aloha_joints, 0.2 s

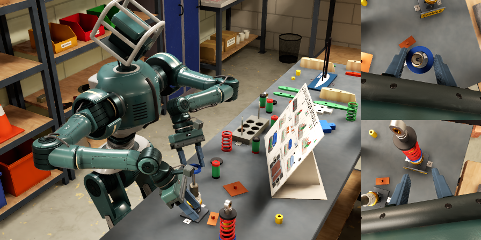R joints 117 73 -115 101 -82 53 0, 538 -348 208, 52 27 -81, 44 -90 -1, 41. L joints 90 -2 -81 98 -118 87 68, 418 -155 209, 45 -28 -85, -51 -86 1, 51. Torso joints 440. Base. Camera 1084 -1223 1067, -49 73 -48, 84 54 -3
[1.573, -0.037, -1.416, 1.714, -2.062, 1.513, 1.191, 0.46, 2.044, 1.266, -2.014, 1.761, -1.430, 0.928, 0.009, 0.38, 0.440, 0.000, 0.000, 0.000]

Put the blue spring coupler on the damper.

[1.517, -0.032, -1.478, 1.726, -2.128, 1.468, 1.218, 0.43, 2.044, 1.266, -2.014, 1.761, -1.430, 0.928, 0.009, 0.38, 0.440, 0.000, 0.000, 0.000]
